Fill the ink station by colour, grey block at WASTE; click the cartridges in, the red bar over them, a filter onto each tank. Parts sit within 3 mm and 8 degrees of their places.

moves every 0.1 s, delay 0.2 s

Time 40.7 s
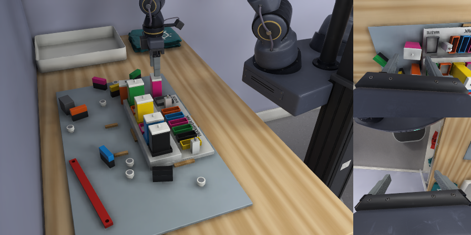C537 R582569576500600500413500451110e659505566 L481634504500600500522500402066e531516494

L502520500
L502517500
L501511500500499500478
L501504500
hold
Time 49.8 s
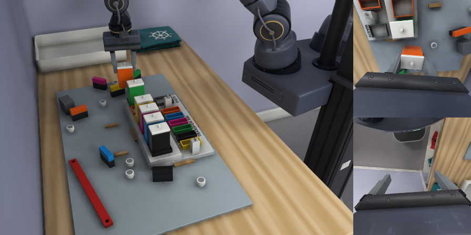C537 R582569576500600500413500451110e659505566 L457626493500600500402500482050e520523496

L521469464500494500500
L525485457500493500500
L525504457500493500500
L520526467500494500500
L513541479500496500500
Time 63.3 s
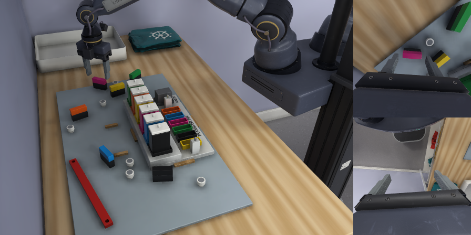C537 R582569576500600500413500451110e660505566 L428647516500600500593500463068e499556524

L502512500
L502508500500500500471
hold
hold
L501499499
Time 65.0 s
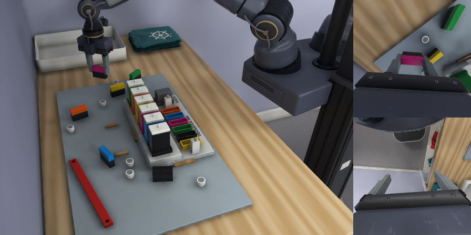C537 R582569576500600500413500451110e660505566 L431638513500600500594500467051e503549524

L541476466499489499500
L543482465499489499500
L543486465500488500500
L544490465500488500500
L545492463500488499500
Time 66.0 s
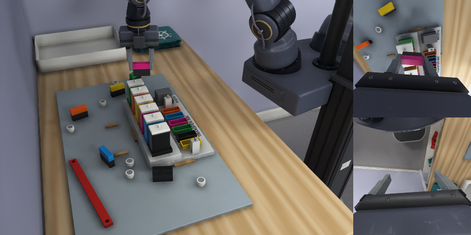C537 R582569576500600500413500451110e659505566 L475619476500600500600500509051e532515506

L540519468500489499500e500500489
L533530472500491500500e482509495
L526539478499492500500e469518498
L517541487499494500500
L510537494500497500500
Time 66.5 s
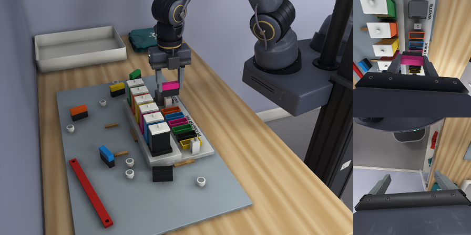C537 R582569576500600500413500451110e659505566 L496628458500600501596500529051e533514499

L504525497
L502513499
L501505500
hold
L501499500
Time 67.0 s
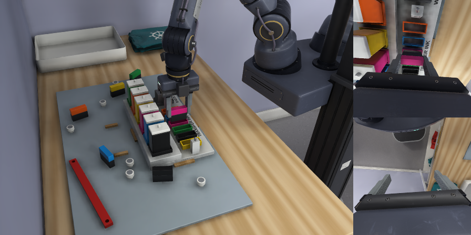C537 R582569576500600500413500451110e659505566 L500645454500600500594500534051e520523497

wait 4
L500499500
hold
hold
hold
L502501500
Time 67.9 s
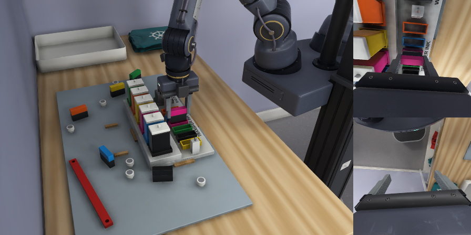C537 R582569576500600500413500451110e659505566 L500646454500600500594500534051e519524496

L503504500
L502507500
L501509500
L501510500
L501511500
L501512500
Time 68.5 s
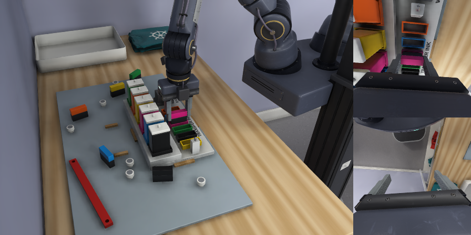C537 R582569576500600500413500451110e659505566 L501648454500600500594500534051e517526496

L501515500
hold
hold
hold
L502506500
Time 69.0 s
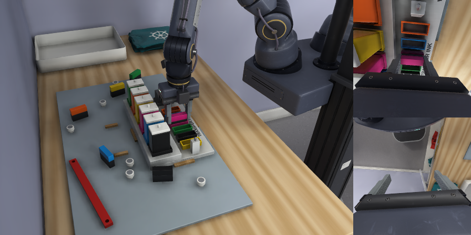C537 R582569576500600500413500451110e659505566 L501651454500600500594500534051e515527495

L502502500500500499511
L502501500
hold
hold
hold
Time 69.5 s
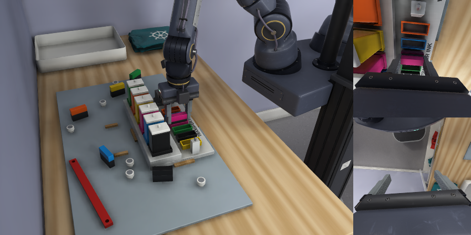C537 R582569576500600500413500451110e659505566 L501651454500600500594500534052e516527495

hold
L501497500
L500487501
L499474501
L497460504
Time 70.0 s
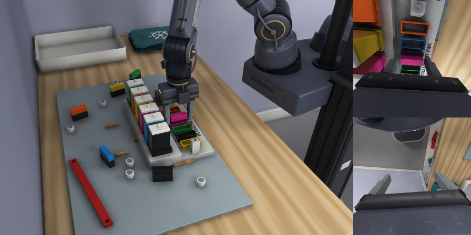C537 R582569576500600500413500451110e659505566 L501650454501600500594499534062e516527495

L493452508500498500500
L484453515500497500500
L475462523500497500506
L467475530500496500500e507496518
L462487535500495500500
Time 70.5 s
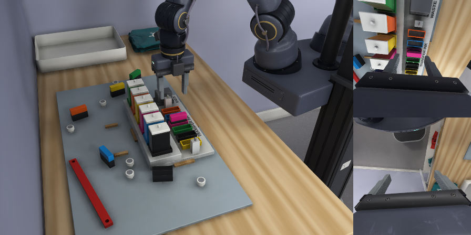C537 R582569576500600500413500451110e659505566 L495628459500600500593500537062e531515499

L459498538500495500500
L459505537500496500500
L461510535500496500500
L461513536500495501500
L462514536500495501500
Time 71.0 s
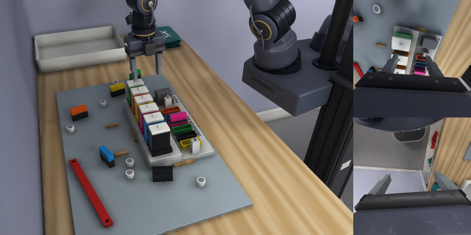C537 R582569576500600500413500451110e659505566 L474625479501600500590499545068e527519512

L462514536500496501500
L463517534501496501500
L465521532501496501500
L473526524500496501500
L483528516
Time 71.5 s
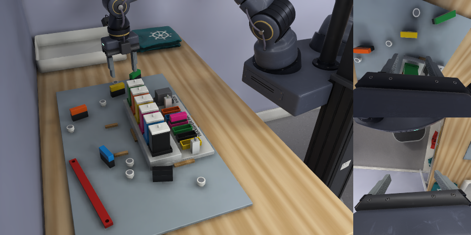C537 R582569576500600500413500451110e659505566 L453634498501600500585500552068e515533525

L493521507
L498512502
L500504500
L501500499500500500500
hold
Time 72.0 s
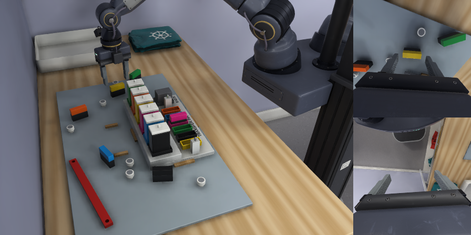C537 R582569576500600500413500451110e660505566 L446646505500600500584500555068e508545530

hold
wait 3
L502499499
hold
hold
hold
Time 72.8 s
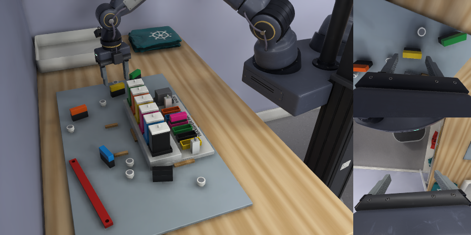C537 R582569576500600500413500451110e659505566 L446646504500600499584500555068e507545529

L501508500
L501518500501499500500
L501520500
L501514500500500501471
L502506500
hold
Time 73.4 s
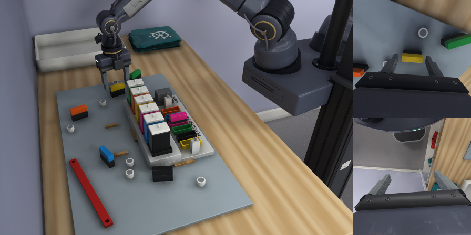C537 R582569576500600500413500451110e659505566 L446652505501600500583499555068e505548529

L501499500
hold
hold
hold
hold
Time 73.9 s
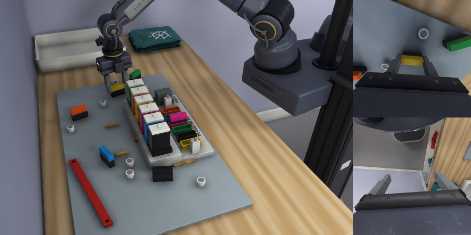C537 R582569576500600500413500451110e659505566 L446654505500600500583500555052e505549530

L501497500
L501487499
L502473498
L506458494500501500500
L512449489e519470495
L519450480500502500500e522467490
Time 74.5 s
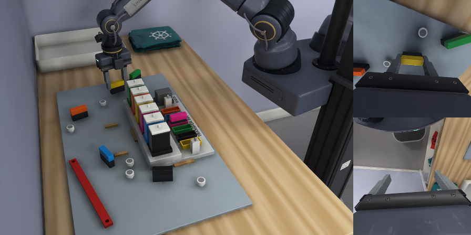C537 R582569576500600500413500451110e659505566 L446649504500600500583500555051e507546529

L525458472500503500500e522468484
L531467465500503499500e522470480
L535476461500503499500e521474478
L538483459500504500500e520477476
L539489457500504500500
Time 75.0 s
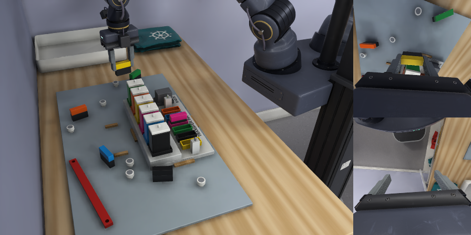C537 R582569576500600500413500451110e659505566 L457625492500600500586500551051e519528522

L539494457500504499500
L539497456500503500500
L540499456500503500500
L540499456499504500500
L539501457499504500500
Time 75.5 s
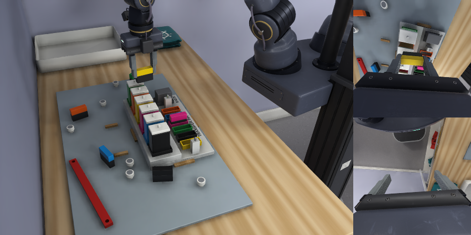C537 R582569576500600500413500451110e659505566 L477620468500600501589500545051e529517507

L538505457500503500500
L538511457500503500500
L536517461500504499500
L533527464500504499500
L527536470499503500500
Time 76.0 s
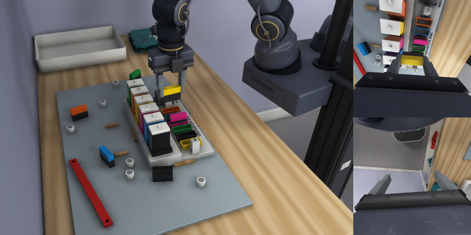C537 R582569576500600500413500451110e659505566 L497623444500600501592500539051e531515495

L519540479
L510536490
L505524496
L503513499
L502505500
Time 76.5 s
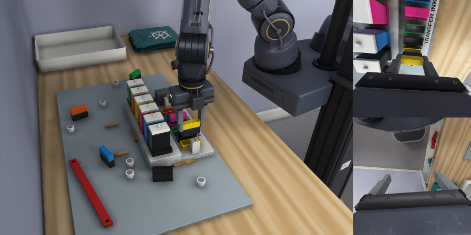C537 R582569576500600500413500451110e659505566 L509642431500600500594499535051e516528486

hold
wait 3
L500499501
hold
hold
hold
